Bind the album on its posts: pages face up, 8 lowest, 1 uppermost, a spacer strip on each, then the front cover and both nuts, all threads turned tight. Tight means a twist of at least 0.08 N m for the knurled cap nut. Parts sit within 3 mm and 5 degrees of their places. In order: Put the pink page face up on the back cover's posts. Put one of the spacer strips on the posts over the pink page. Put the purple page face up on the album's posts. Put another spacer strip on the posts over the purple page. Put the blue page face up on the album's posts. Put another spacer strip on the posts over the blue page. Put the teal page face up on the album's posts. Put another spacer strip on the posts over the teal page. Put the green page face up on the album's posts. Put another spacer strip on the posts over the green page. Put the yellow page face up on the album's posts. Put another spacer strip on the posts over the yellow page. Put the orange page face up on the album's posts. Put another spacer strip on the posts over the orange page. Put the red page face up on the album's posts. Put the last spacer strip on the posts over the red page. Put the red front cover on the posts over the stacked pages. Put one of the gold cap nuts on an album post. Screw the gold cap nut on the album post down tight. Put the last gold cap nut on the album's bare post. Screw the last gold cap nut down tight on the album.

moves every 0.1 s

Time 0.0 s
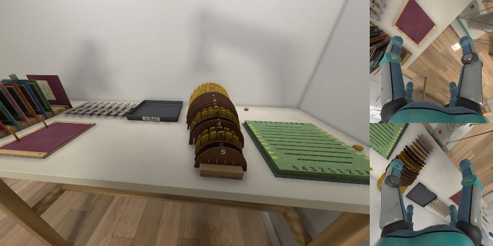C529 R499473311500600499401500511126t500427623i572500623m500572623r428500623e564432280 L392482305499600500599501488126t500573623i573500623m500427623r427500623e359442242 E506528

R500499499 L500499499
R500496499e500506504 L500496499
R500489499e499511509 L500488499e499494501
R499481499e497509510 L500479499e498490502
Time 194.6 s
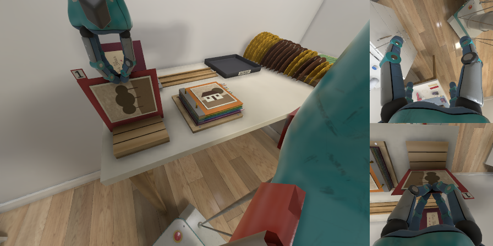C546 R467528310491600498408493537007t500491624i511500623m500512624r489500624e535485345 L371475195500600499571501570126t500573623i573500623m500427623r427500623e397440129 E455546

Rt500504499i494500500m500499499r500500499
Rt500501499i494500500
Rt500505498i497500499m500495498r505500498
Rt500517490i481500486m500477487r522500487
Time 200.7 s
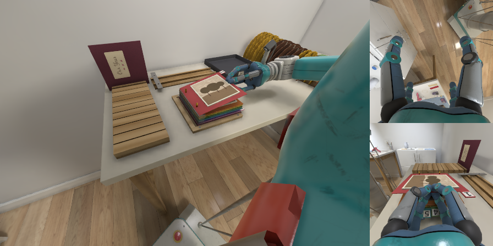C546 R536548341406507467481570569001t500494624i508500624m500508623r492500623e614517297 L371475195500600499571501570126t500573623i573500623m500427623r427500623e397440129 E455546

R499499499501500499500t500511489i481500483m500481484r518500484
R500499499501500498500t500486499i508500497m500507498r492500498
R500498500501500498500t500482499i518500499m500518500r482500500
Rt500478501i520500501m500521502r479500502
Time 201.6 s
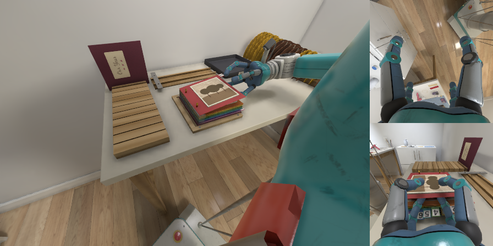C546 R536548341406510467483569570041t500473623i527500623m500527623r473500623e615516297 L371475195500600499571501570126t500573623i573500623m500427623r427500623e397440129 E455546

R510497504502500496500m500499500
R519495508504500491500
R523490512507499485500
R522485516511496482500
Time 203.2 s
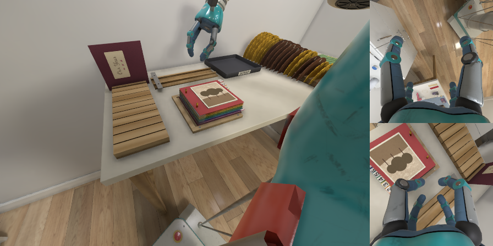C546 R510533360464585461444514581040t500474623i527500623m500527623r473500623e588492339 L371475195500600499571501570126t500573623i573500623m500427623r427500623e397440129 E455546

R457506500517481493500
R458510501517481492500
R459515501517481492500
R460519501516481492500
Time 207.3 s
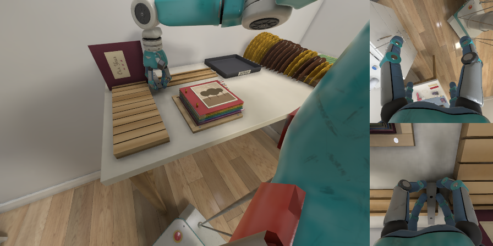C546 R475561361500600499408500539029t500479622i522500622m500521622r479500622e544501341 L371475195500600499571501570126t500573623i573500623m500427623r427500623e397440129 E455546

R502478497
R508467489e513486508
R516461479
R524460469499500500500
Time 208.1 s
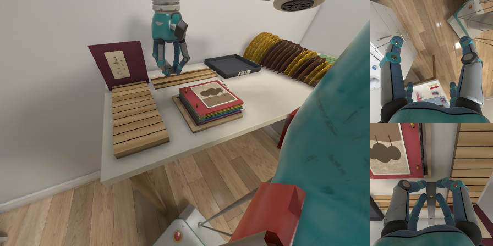C546 R492537338500600499408501539029t500479622i522500622m500521622r479500622e563493345 L371475195500600499571501570126t500573623i573500623m500427623r427500623e397440129 E455546

R537501452499499499500
R534512456500499500500
R529520462
R520521472500500501500
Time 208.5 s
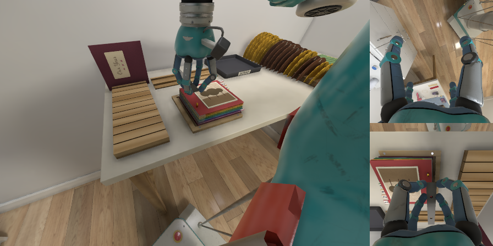C546 R507542320501600499408501538029t500479622i522500622m500521622r479500622e575496342 L371475195500600499571501570126t500573623i573500623m500427623r427500623e397440129 E455546

R512517483
R506510492
R502503497
hold
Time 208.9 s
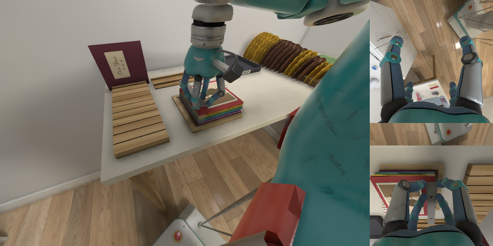C546 R510547315500600499408500538029t500479622i522500622m500521622r479500622e578499340 L371475195500600499571501570126t500573623i573500623m500427623r427500623e397440129 E455546

hold
hold
R500500500501500500500
R501502500
R501503500501499500500
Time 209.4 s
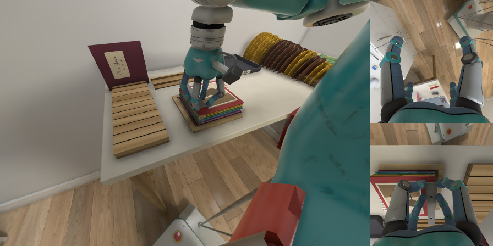C546 R510548315500600500408500538029t500479622i522500622m500521622r479500622e578499340 L371475195500600499571501570126t500573623i573500623m500427623r427500623e397440129 E455546

R501503500
R501503499
R501503499500500499500
R501502500
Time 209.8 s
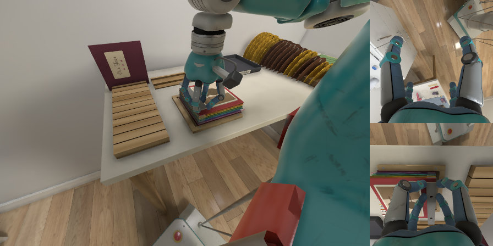C546 R510550315501600500407501538029t500479622i522500622m500521622r479500622e578500339 L371475195500600499571501570126t500573623i573500623m500427623r427500623e397440129 E455546

R500501501
hold
R500500499
R501500498
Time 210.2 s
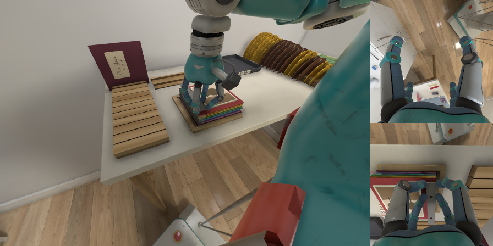C546 R510550315501600500407501538029t500479622i522500622m500521622r479500622e578500339 L371475195500600499571501570126t500573623i573500623m500427623r427500623e397440129 E455546

R501500498
R501500499i495499498m500496499r505499499
R500501500i495499498r504499499
R500502500i495499498r505499498
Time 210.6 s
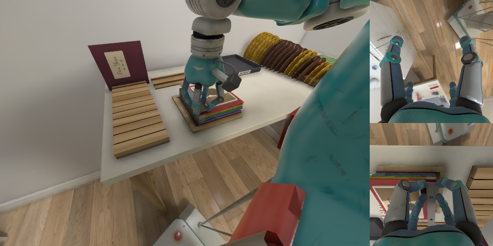C546 R510551315501600500407501538029t500479622i521500622m500521623r479500623e578501339 L371475195500600499571501570126t500573623i573500623m500427623r427500623e397440129 E455546

R500502500i495499498m500495498r505499498
R500501501i495499498r505499498
R500501500i495499498r504499498
Rt500504499i496499499r504499499
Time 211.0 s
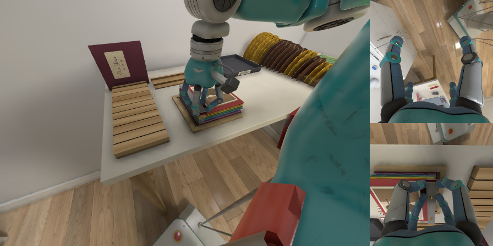C546 R510552315501600500407501537029t500479622i521500622m500521622r479500623e578501339 L371475195500600499571501570126t500573623i573500623m500427623r427500623e397440129 E455546

R501500499i496499499r505499499
R501499499i495499499r505499499
R501499498i495499498r505499498
Ri495499498r505499498
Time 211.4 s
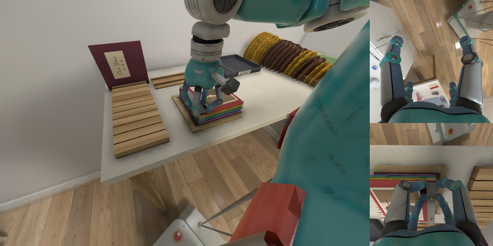C546 R510552315501600500407501538029t500480623i522500623m500521622r479500623e578501339 L371475195500600499571501570126t500573623i573500623m500427623r427500623e397440129 E455546

R500500499i495499498r505499498
R500500500i495499498r505499498
R500500500501500499500i495499498r505499498
R500500500502500497500i495499498r505499498
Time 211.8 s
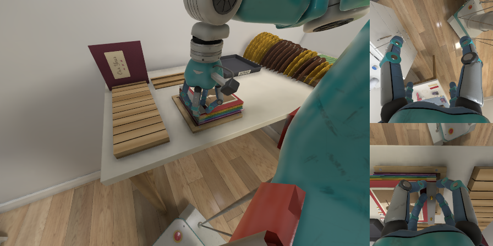C546 R510553315502600501407501538029t500480623i521500622m500521622r479500623e578501339 L371475195500600499571501570126t500573623i573500623m500427623r427500623e397440129 E455546

R500500500502500495500i495499498r505499498
R500500500i495499498r505499498
Ri495499498r504499498
Ri495499498r504499498
Rt500503499i495499499r504499499
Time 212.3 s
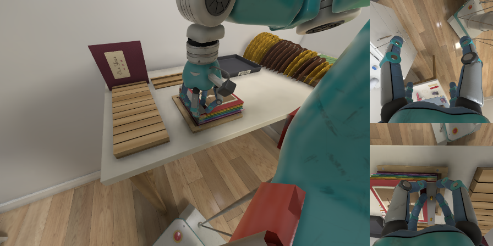C546 R510553315506600503407505538028t500480623i522500622m500521622r479500622e575502339 L371475195500600499571501570126t500573623i573500623m500427623r427500623e397440129 E455546

Rt500502499i496499499m500497499r503499499
Rt500501500i499500500m500499500r501500500
R500498500t500499500i501500500m500501500r499500500
Rt500498500i502500500m500502500r498500500
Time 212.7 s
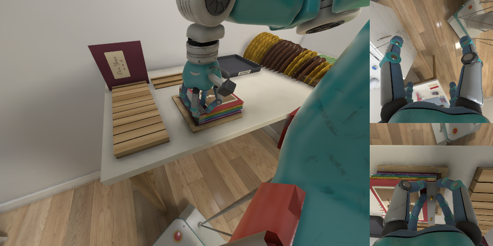C546 R510553315506600503407505538030t500479623i523500623m500522623r478500623e575502339 L371475195500600499571501570126t500573623i573500623m500427623r427500623e397440129 E455546

Rt500497500i503500500m500503500r497500500
Rt500496500i504500500m500504500r496500500
R501498499t500494500i506500500m500505500r494500500
Ri504500500
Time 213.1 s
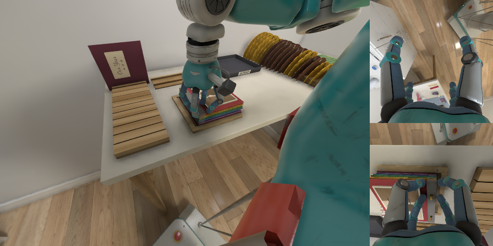C546 R510552315506600503407505538039t500474623i527500623m500526623r474500623e575502339 L371475195500600499571501570126t500573623i573500623m500427623r427500623e397440129 E455546

hold
R500497500t500500501i499500500m500499500r500500501
R500487500t500504499i493500498m500494498r506500499
R497475502t500502500i498500500m500498500r502500500
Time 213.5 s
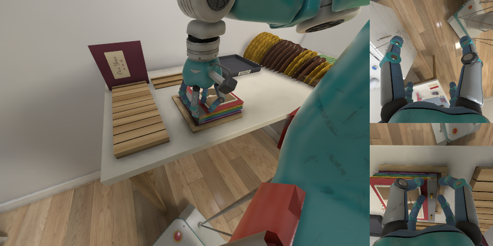C546 R510550315506600503407505538041t500473623i527500623m500527623r473500623e574501340 L371475195500600499571501570126t500573623i573500623m500427623r427500623e397440129 E455546

R486466510t500503499i496500499m500496499r504500499e484474515
R475461519500500501500t500499501i502500501m500502501r499500501e477466518
R467460526499500502500e474464516
R464462528499500502500e473472512
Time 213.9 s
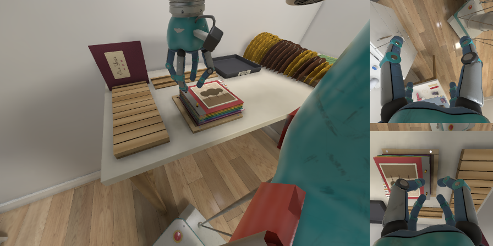C546 R500535322504600502407503537039t500474623i526500623m500526623r474500623e566488346 L371475195500600499571501570126t500573623i573500623m500427623r427500623e397440129 E455546

R462464529500500502500e471475509
R460466529500500502500e470473507
R459468531500500502500e468477504
R458471532
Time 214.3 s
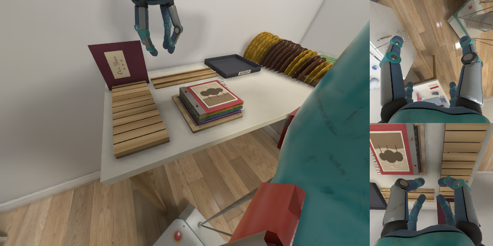C546 R483520336502600501407501537040t500473624i527500623m500526623r474500623e552477349 L371475195500600499571501570126t500573623i573500623m500427623r427500623e397440129 E455546

R457474532499500501500
R455476532e462477496
R455480533e458477492
R455484533501501501500e454482488
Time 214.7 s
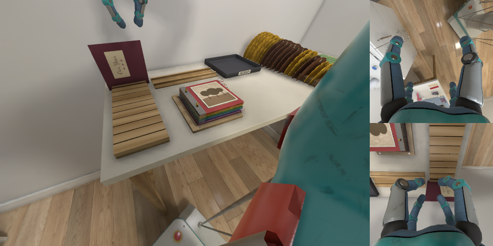C546 R463510350501600500407501537040t500473624i527500623m500526623r474500623e534469347 L371475195500600499571501570126t500573623i573500623m500427623r427500623e397440129 E455546

R457495531
R461505529
R471512522
R483517513
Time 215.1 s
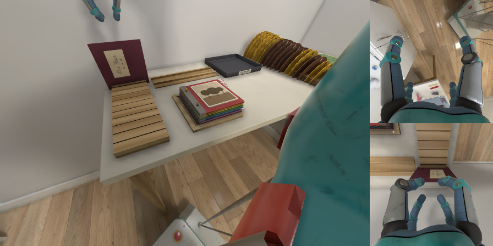C546 R446510361501600499407501538040t500473624i527500623m500527623r474500623e515465339 L371474195500600499571501570126t500573623i573500623m500427623r427500623e397440129 E455546

R493513507
R499505502500500500500
R501500500
hold
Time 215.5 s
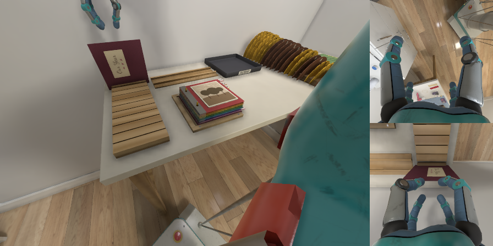C546 R444514363501600499407501538040t500473624i527500623m500527623r474500623e511466337 L371474195500600499571501570126t500573623i573500623m500427623r427500623e397440129 E455546

Rt500504500i498500500m500498500r503500500
R500504499t500506500i495500500m500496500r506500500
R501512499t500506500m500496500
R501517500t500506500i495500500m500496500r506500500
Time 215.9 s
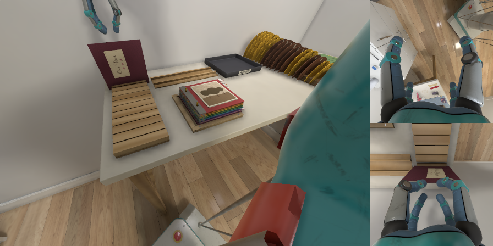C546 R444517363501600499407501538032t500478624i523500623m500524623r478500624e511468337 L371474195500600499571501570126t500573623i573500623m500427623r427500623e397440129 E455546

R501519500t500506500i495500500m500496500r506500500
R500517499t500506499i495500500m500496500r506500499
R500515499t500506499i495500500m500495500r506500499
R501510500t500505500i495500500m500495500r506500500
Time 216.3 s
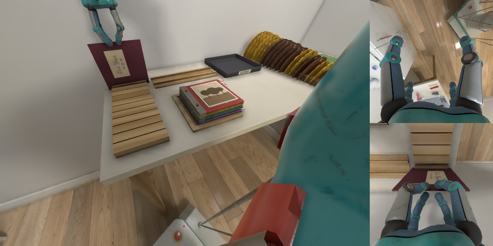C546 R444525363501600499408501538019t500486623i517500623m500519623r485500623e511472336 L371474195500600499571501570126t500573623i573500623m500427623r427500623e397440129 E455546

R501507500t500504500i495500500m500495500
Rt500504500i495500500m500495500r505500500
Rt500505500i495500500m500495500r506500500
Rt500505500i494500500m500495500r506500500
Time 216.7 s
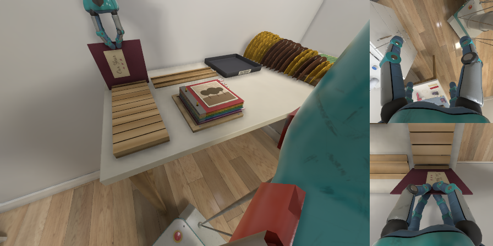C546 R444527363501600499407501538009t500491624i512500624m500513623r490500624e511473336 L371474195500600499571501570126t500573623i573500623m500427623r427500623e397440129 E455546

Rt500499500i494500500m500495500r501500500
Ri494500500m500495500r500500499
R500499499499500500500t500499499i499500499m500494499
Rt500512495i485500491m500486492r517500491
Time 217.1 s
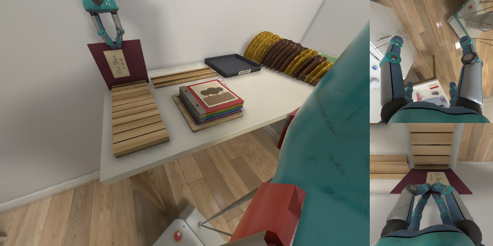C546 R444527363501600499407501538007t500489623i509500624m500510624r489500624e511473336 L371474195500600499571501570126t500573623i573500623m500427623r427500623e397440129 E455546

Rt500523485i470500476m500472477r533500476
R501498500t500530475i461500459m500462460r541500459
R501489500t500529475i461500459
R502478499
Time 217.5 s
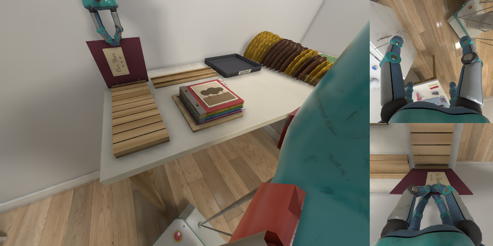C546 R444524363501600499407501538001t500493622i507500623m500508622r493500623e511473336 L371474195500600499571501570126t500573623i573500623m500427623r427500623e397440129 E455546

R506468497496503502500
R513463496491508504500m500464462
R520466495487512505500e527491515
R524474493484514506500e533497517
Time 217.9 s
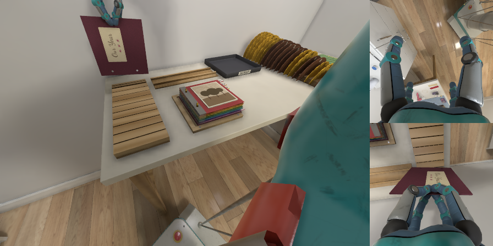C546 R450511361493599484413502550001t500494622i507500623m500508622r493500623e518469341 L371475195500600499571501570126t500573623i573500623m500427623r427500623e397440129 E455546

R526480493483516507500
R529485492482516507500
R531487492482516507500
R534491491482516507500
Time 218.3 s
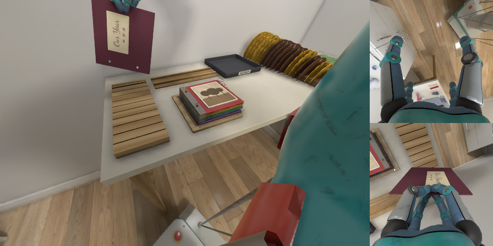C546 R463505358477590463427509568001t500494622i507500623m500508622r493500623e536472348 L371475195500600499571501570126t500573623i573500623m500427623r427500623e397440129 E455546

R538495490482516508500
R541499490482516508500
R544502489482515508500
R547505488482515508500i462501460m501464462
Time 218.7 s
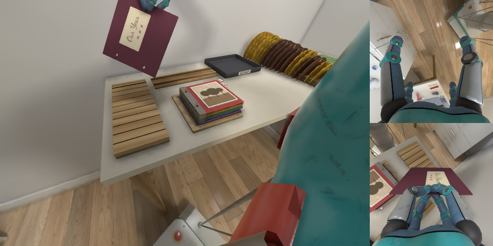C546 R480505353456574449443521580001t500494622i507500623m500508622r493500623e563481348 L371475195500600499571501570126t500573623i573500623m500427623r427500623e397440129 E455546

R549510488482515508500
R550514488482515508500e569509476
R550518489482516508500e566504471
R550521489482516508500e559506467
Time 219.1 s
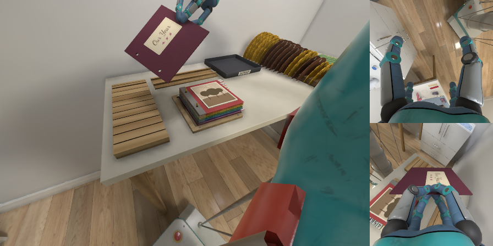C546 R501511348435553445460537584001t500494622i507500623m500508622r493500623e593485339 L371475195500600499571501570126t500573623i573500623m500427623r427500623e397440129 E455546

R549526489482515508500e551510464
R548530490481515507500e543519461
R547533491481515507500e535531456
R546536491482514507500t501528476i462501459m501464462r539501459e526541452
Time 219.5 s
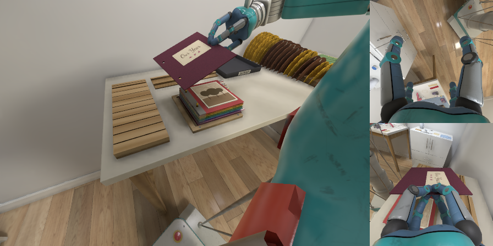C546 R522524344418529451473556578001t500494622i507500623m500508622r493500623e613493321 L371475195500600499571501570126t500573623i573500623m500427623r427500623e397440129 E455546

R543537492484513507500t501528476i462501459m501464462r539501459e518539454
R538536493485512506500t501528476i462501460m501464463r539501460e510537457
R527529494489509504500t501528476i462501460m501464463r539501460e503529468
R516522496493505503500t501528476i462501460m501464463r539501460
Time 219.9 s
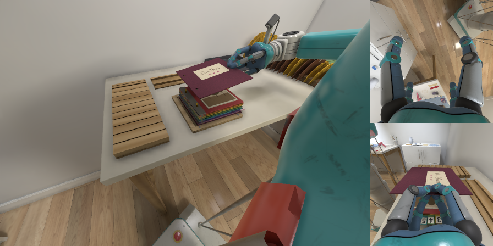C546 R536538342409514461480568570001t500494622i507500623m500508622r493500623e618508303 L371475195500600499571501570126t500573623i573500623m500427623r427500623e397440129 E455546

R507512498496502501500t501528476i462502459m501464463r539502459
R502504499t501528476i462502459m501464463r539502459
Rt501528476i462502459m502464463r539502459
Rt501528476i462502459m502464463r539502459
Rt501528476i462502459m502464463r539502459
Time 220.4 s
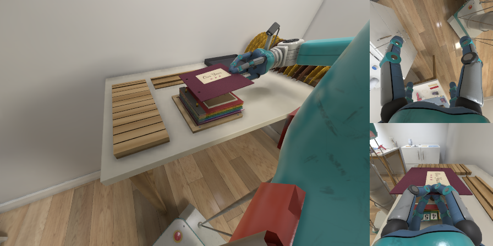C546 R537540342408512462481570569001t500494622i507500623m500508622r493500623e617510301 L371475195500600499571501570126t500573623i573500623m500427623r427500623e397440129 E455546

R499502499502500499500t501528476i462502459m502464463r539502459
R499506498504500497500t501528476i462502459m502464463r539502459
R499508498503500496500t501528476i462502459m502464462r539502459
R499508499502500497500t501528476i462502459m502464462r539502459
